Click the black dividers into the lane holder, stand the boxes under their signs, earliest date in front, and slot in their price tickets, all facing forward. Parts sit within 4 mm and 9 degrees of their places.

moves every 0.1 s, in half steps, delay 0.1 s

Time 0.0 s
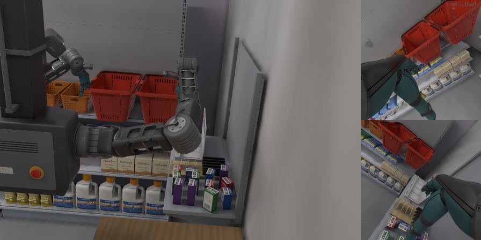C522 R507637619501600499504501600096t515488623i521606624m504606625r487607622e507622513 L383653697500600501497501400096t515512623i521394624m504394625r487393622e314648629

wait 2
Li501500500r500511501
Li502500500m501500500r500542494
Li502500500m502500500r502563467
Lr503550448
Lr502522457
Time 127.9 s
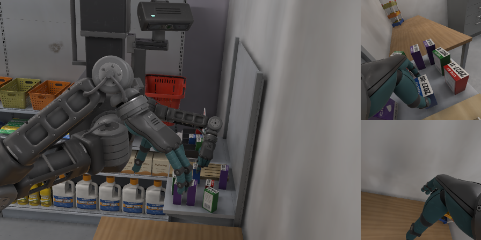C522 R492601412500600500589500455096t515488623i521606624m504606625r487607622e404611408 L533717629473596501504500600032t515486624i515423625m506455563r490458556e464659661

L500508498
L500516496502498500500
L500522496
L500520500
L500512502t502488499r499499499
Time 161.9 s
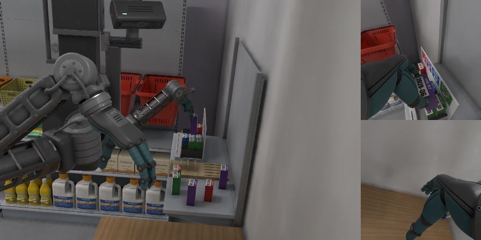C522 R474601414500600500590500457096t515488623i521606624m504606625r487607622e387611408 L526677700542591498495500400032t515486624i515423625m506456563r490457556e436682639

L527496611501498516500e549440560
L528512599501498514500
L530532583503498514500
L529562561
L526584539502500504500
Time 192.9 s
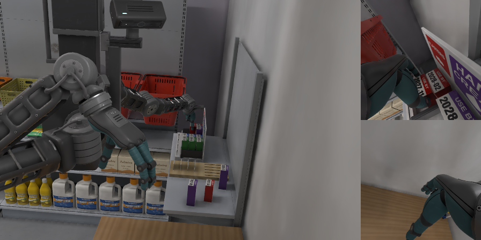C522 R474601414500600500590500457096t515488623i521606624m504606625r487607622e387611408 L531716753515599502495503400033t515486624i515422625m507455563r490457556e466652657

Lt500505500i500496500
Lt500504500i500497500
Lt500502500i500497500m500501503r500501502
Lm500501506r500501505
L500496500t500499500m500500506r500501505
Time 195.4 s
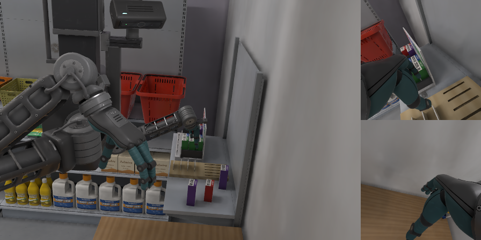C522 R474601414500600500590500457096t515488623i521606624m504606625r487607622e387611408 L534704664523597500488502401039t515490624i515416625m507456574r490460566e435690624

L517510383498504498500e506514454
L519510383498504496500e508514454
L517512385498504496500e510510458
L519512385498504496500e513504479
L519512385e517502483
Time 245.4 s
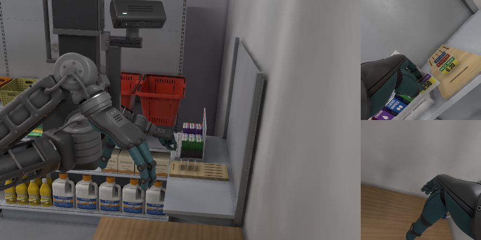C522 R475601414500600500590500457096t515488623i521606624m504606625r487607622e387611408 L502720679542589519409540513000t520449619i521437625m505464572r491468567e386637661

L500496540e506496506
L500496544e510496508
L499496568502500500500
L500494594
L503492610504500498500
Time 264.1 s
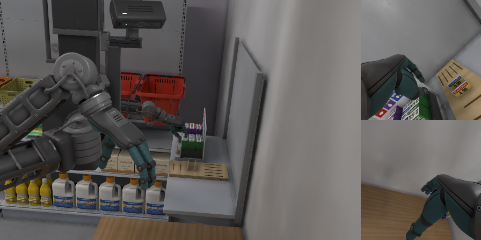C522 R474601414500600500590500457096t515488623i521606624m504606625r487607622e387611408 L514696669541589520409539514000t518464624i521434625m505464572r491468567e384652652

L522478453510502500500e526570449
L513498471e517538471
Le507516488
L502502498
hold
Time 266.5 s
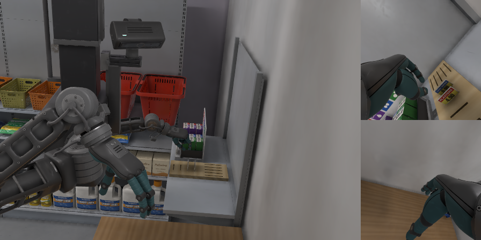C522 R475618414500600500590500457096t515488623i521606624m504606625r487607622e386628409 L519708659541587526409538518000t518464624i521434625m505464572r491468567e388685640

R500532500e506538496 L500532500e500542506
Re506524494
hold
hold
hold
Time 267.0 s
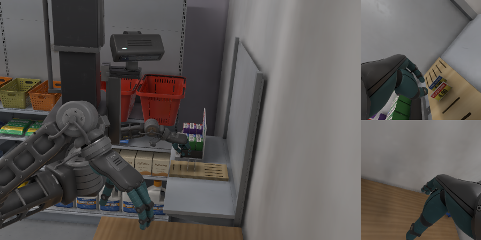C522 R474624414500600500590500457096t515488623i521606624m504606625r487607622e387635408 L519714659542587526409538518000t518464624i521434625m505464572r491468567e388693640

R500502500 L500502500
hold
L502512500
L502524500e507520480
L504538500500498500500e510534465
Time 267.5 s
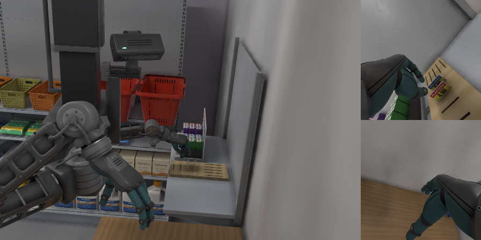C522 R474625414500600500590500457096t515488623i521606624m504606625r487607622e387635408 L519716659541587526409538518000t518464624i521434625m505464572r491468567e389693640

L504544498e512538457
L502534500e509524470
Le503510488
L500502502
hold
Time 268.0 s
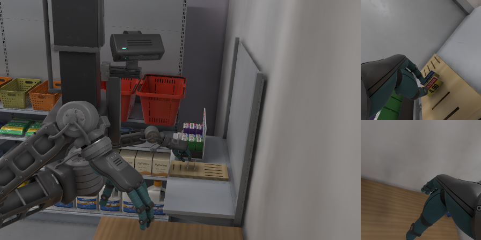C522 R474625414500600500590500457096t515488623i521606624m504606625r487607622e387635408 L520723659541587527409538517000t518464624i521434625m505464572r491468567e390699633

hold
hold
hold
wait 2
Lt502484495i500489500
hold
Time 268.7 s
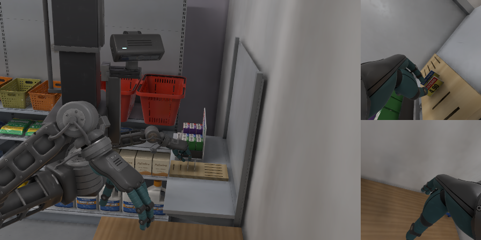C522 R475625414500600500590500457096t515488623i521606624m504606625r487607622e387635408 L520723659541587527409538517000t518463624i521434625m505464572r491468567e390699633

Li501489500
hold
Li500498500
hold
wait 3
L498514500e503512482
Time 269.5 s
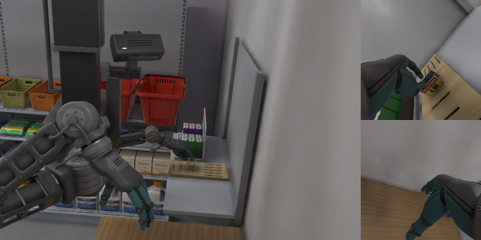C522 R474625414500600500590500457096t515488623i521606624m504606625r487607622e387635408 L520723659541587527409538517000t520448620i521421625m505464572r491468567e390699633

L498526500502500500500e507520468
L502532498
L506526498
L506516502
hold
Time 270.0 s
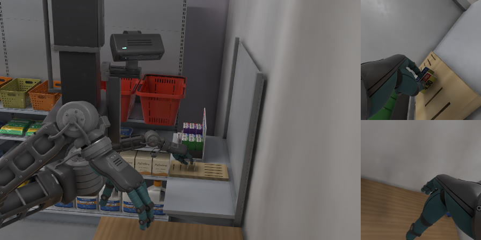C522 R475625414500600500590500457096t515488623i521606624m504606625r487607622e387635408 L520729659541587528409538517000t520448620i521421625m505464572r491468567e392702628

hold
hold
L500500500i500509501
hold
Li500510500
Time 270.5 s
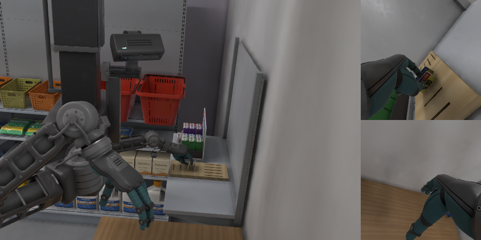C522 R474625414500600500590500457096t515488623i521606624m504606625r487607622e387635408 L520729659541587528409538517000t520448620i521426626m505464572r491468567e392703628

Li500509499
hold
Li500505500
Li500506499
Lt501497499i500508499
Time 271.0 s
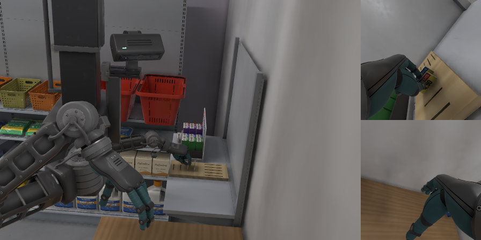C522 R475625414500600500590500457096t515488623i521606624m504606625r487607622e387635408 L520729659541587528409538517000t520449620i521435626m505464572r491468567e392703628

Lt501496498i500509498
Lt501495497i500509497
Lt501494496i500507497
Li499505497
L500498500
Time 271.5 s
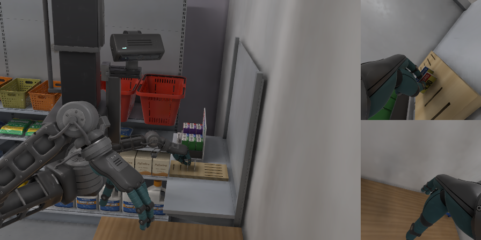C522 R475625414500600500590500457096t515488623i521606624m504606625r487607622e387635408 L520729659541587528409538517000t520449619i522436625m505464572r491468567e392703628

L500482500e507510488
L500464500e513516479
L498458502
L490460510
L475458531
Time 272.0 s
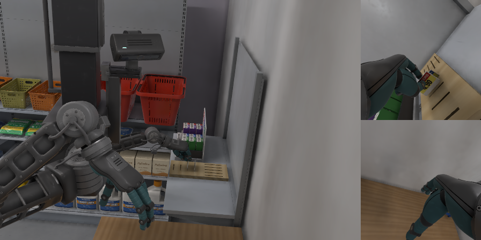C522 R475625414500600500590500457096t515488623i521606624m504606625r487607622e387635408 L520723660541587528409538517000t520448618i521435625m505464572r491468567e394705626

L460458552
L447458570
L442458583e461456532
L446466591502498500500e469460531
L456476594e483470529
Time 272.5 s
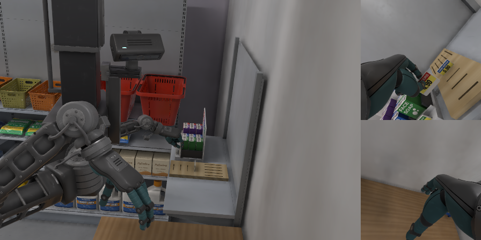C522 R474625414500600500590500457096t515488623i521606624m504606625r487607622e387635408 L508712675541587528409538517000t520448618i521435625m505464572r491468567e387697632

L466488600e499480530
L475494607502498498500e514484533
L483502615504498498500e522484541
L489506615e528480549
L493510614504498500500e538482550
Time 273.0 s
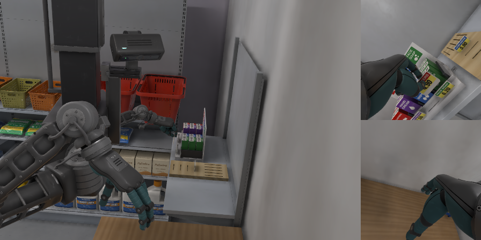C522 R474625414500600500590500457096t515488623i521606624m504606625r487607622e387636408 L501710705542586530409538517000t520448618i521435625m505464572r491468567e389690643

L497510616
L499514616502498498500
L501514614502498498500
L503516612
L505518610504498500500
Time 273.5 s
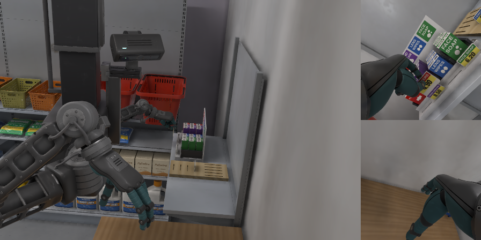C522 R474625414500600500590500457096t515488623i521606624m504606625r487607622e387635408 L500713732543585531410540517000t520448618i521435625m505464572r491468567e400688653

L510518594
L515518571
L524520547502498500500
L531522529
L533526513
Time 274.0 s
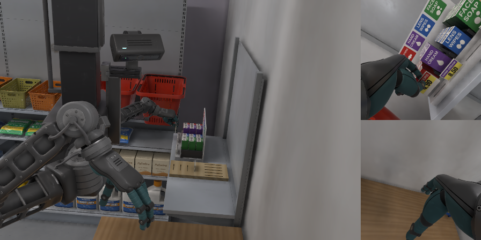C522 R474625414500600500590500457096t515488623i521606624m504606625r487607622e387635408 L504717752543584533410540517000t520448618i521435625m505464572r491468567e419681664

L526526505
L514518501
hold
L500500500
hold
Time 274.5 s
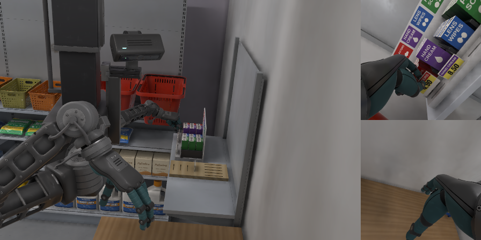C522 R475625414500600500590500457096t515488623i521606624m504606625r487607622e387635408 L509721753543584534410540517000t520448618i521435625m505464572r491468567e426680665

L500502500
L500512502500504498500
L500520502500508494500
L502516502
L502510500
L500510500
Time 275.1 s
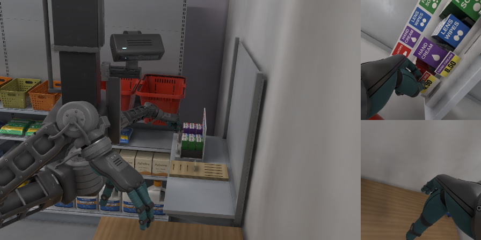C522 R475625414500600500590500457096t515488623i521606624m504606625r487607622e387635408 L509724753546583532411542520000t520448618i521435625m505464572r491468567e430679666

L498512500500500500500
L500508500
hold
hold
L500500500
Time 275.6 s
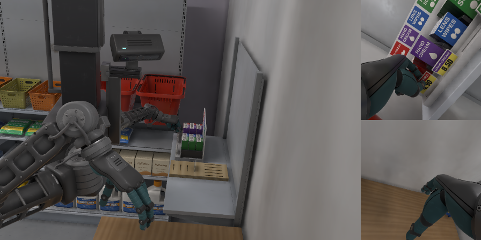C522 R475625414500600500590500457096t515488623i521606624m504606625r487607622e387635408 L509726753547582532412542520000t520448618i521436625m505464572r491468567e431679666

L500502500
L500506502496500500500
L502510502492500500500
L502510504490500500500
L500510504490502500500
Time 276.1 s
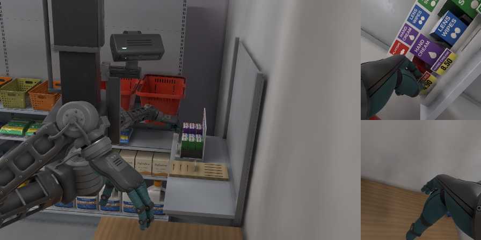C522 R474625414500600500590500457096t515488623i521606624m504606625r487607622e387635408 L509728754546584528411543518000t520448618i521435625m505464572r491468567e435677667

hold
hold
hold
hold
hold
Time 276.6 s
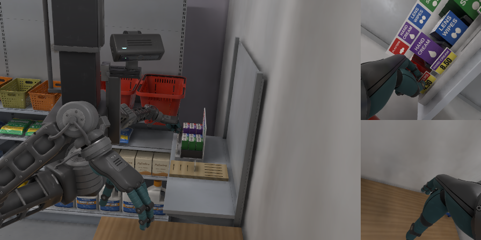C522 R474625414500600500590500457096t515488623i521606624m504606625r487607622e387635408 L509728754547585526412543517000t520448618i521435625m505464572r491468567e439674668

Lt500516505i500498500
Lt500526507i500496500
Lt500532507i500495500
Lt499509502i500499500
Lt498494499i500502500
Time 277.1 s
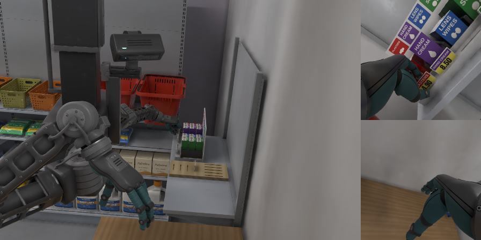C522 R474625414500600500590500457096t515488623i521606624m504606625r487607622e387635408 L509728754547585526412543517012t520475626i521431625m505464572r491468567e438674668

Lt498488499
Li500501501
hold
hold
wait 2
L500476500
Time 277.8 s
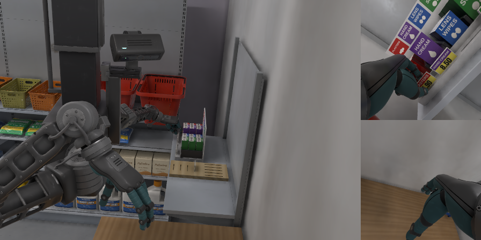C522 R474625414500600500590500457096t515488623i521606624m504606625r487607622e387635408 L509728754547585526412543517000t518464625i521434626m505464572r491468567e438674668

L498454496
L479446483e423534485
L464452466e405542472
L459460440498498500500e394546465
L468462417496500500500e396538459
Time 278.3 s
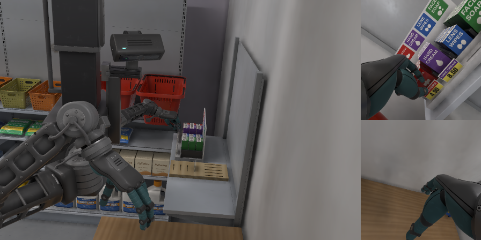C522 R475625414500600500590500457096t515488623i521606624m504606625r487607622e387635408 L505718749546585526411543517000t518464625i521434626m505464572r491468567e419682663

L484462403492500500500e406532456
L501464392490500502500e422522459
L513466387490502502500
L517468387490502502500
L517472387488502503500
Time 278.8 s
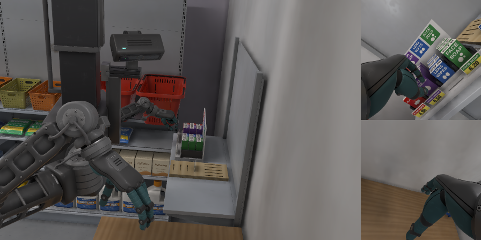C522 R474625414500600500590500457096t515488623i521606624m504606625r487607622e387635408 L503710725544587521410542514000t518464625i521434626m505464572r491468567e402687655

L521472387486500503500
L525480387486500503500
L531488386486502503500e483514477
L535506388486502503500e497524476
L543518394488500503500
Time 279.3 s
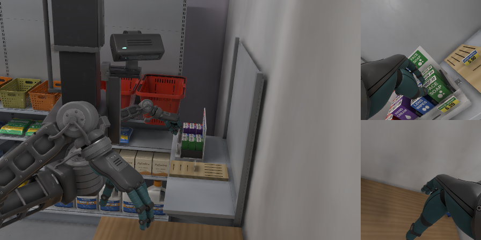C522 R474625414500600500590500457096t515488623i521606624m504606625r487607622e387635408 L508704696542590512409541510000t518464625i521434626m505464572r491468567e392688648

L548534400488500503500
L552542406488500501500
L554552409488502501500
L554558413490502502500
L547556430e528524489
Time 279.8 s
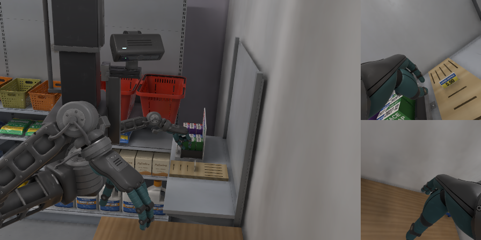C522 R474625414500600500590500457096t515488623i521606624m504606625r487607622e387635408 L522715668540592501409540506000t518464625i521434626m505464572r491468567e397695644

L534550450498500500500e523528479
L517534473e515524477
hold
hold
hold
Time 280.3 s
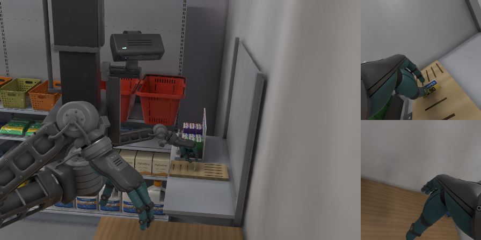C522 R475625414500600500590500457096t515488623i521606624m504606625r487607622e387635408 L528723659540592500408540505000t518464625i521434626m505464572r491468567e400699641

hold
Lt500493499i500493500
Lt502484495i500490500
Li500490500
Lt502491496i501493500
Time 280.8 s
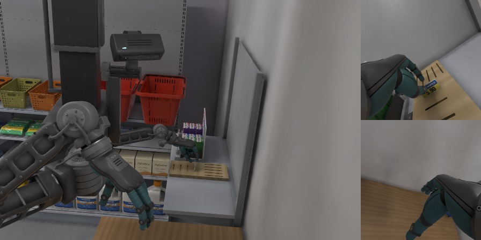C522 R474625414500600500590500457096t515488623i521606624m504606625r487607622e387635408 L528723659540592500408540505000t518457623i521428626m505464572r491468567e400699641

hold
hold
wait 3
L500516500
L502530500
L506534498
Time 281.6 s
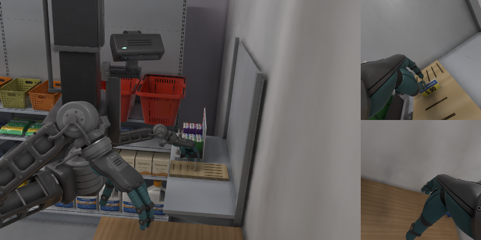C522 R475625414500600500590500457096t515488623i521606624m504606625r487607622e387635408 L528724659540592500408540505000t520448619i522421626m505464572r491468567e400699640

L508528498
L506516500
hold
hold
hold
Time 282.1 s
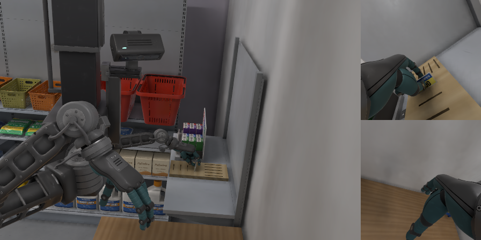C522 R474625414500600500590500457096t515488623i521606624m504606625r487607622e387635408 L529730659540592500408540505000t520448619i522421626m505464572r491468567e401701639

Li500512500
Li500511500
Li500511500
Li499507500
hold
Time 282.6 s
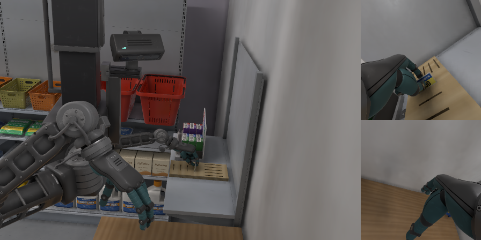C522 R474625414500600500590500457096t515488623i521606624m504606625r487607622e387635408 L529730659540592500408540505000t520448619i522433626m505464572r491468567e401701639

Li499506499
Lt500498499i500508497
hold
Lt500496498i500507497
Lt500495497i500508497
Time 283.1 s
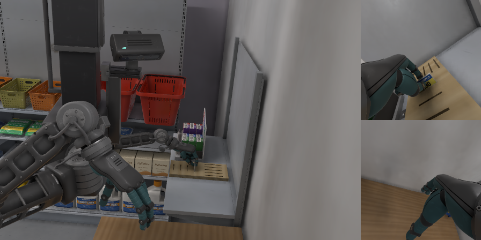C522 R475625414500600500590500457096t515488623i521606624m504606625r487607622e387635408 L529730659540592500408540505000t520449620i521436625m505464572r491468567e401701639

Lt499494497
hold
L500496500
L500482500498498500500
L500466502
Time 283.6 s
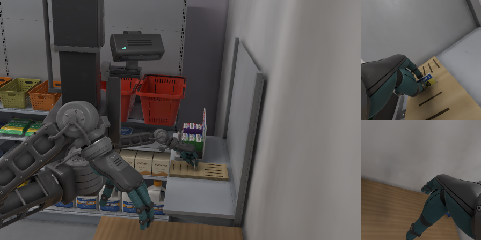C522 R474625414500600500590500457096t515488623i521606624m504606625r487607622e387635408 L529729659540592500408540505000t520448619i522436625m505464572r491468567e401701639

L498458504500500500500e499490514
L492460508
L475462519
L455462534
L436462551
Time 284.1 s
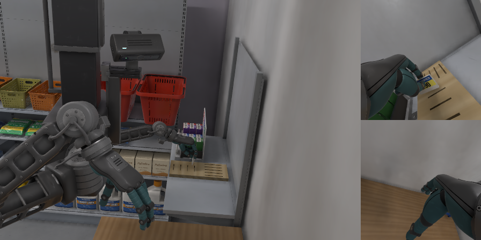C522 R475625414500600500590500457096t515488623i521606624m504606625r487607622e387635408 L526719661540592499408540504000t519448619i522436625m505464572r491468567e400699641

L425462563502500498500
L421466570
L427474573502498498500
L441482577504498498500
L456490580
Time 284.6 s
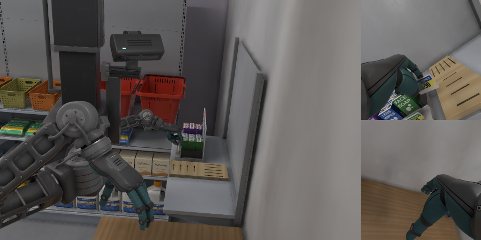C522 R474625414500600500590500457096t515488623i521606624m504606625r487607622e387635408 L506711680541591502409541504000t519448619i522436625m505464572r491468567e388693640

L468502588502500498500
L476510597504498498500
L487518605504498498500
L495524604
L502526590504500498500
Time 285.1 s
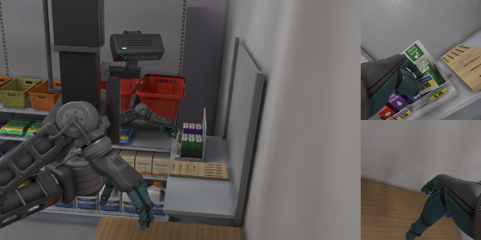C522 R474625414500600500590500457096t515488623i521606624m504606625r487607622e387635408 L501713702543590503410543505000t519448619i522436625m505464572r491468567e392692644

L509524568
L518526543
L525526527502498500500
L529528513
L524528503
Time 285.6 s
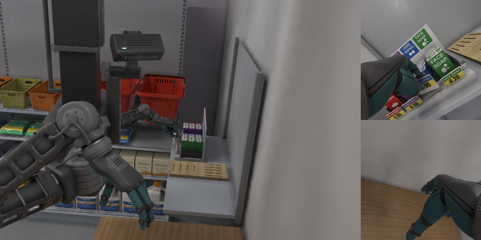C522 R475625414500600500590500457096t515488623i521606624m504606625r487607622e387635408 L505720716544590505410544505000t519448619i522436625m505464572r491468567e403692651

L514520499
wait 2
L500500500
hold
L502500500500496500500
L500500498500494500500
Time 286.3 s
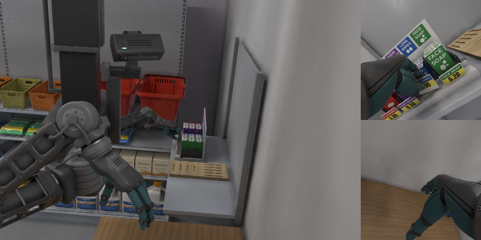C522 R475625414500600500590500457096t515488623i521606624m504606625r487607622e387635408 L507723717544590506410544505000t519448619i522436625m505464572r491468567e405692651

L500502498500492500500
L500502498500490500500
L502502498500490500500
L502502498500492500500
L500502498500492500500
